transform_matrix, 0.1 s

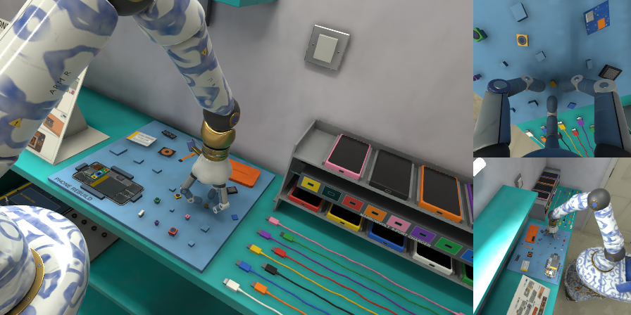R 472 -138 832, 0 0 -100, 61 -79 0, 24, tips 0 -20 132, 17 10 132, -17 10 133. Base. Camera -34 -390 1375, 76 30 -57, 47 -87 17
matrix: 0.793 0.609 0.000 0.472 0.609 -0.793 0.003 -0.138 0.002 -0.002 -1.000 0.832; gripper: 0.024; thumb: 0.000 -0.020 0.132; index: 0.017 0.010 0.132; middle: -0.017 0.010 0.133
base: 0.000 0.000 0.000

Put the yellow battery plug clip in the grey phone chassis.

matrix: 0.794 0.608 0.001 0.472 0.608 -0.794 0.002 -0.139 0.002 -0.001 -1.000 0.829; gripper: 0.018; thumb: 0.000 -0.016 0.132; index: 0.014 0.009 0.132; middle: -0.013 0.008 0.133
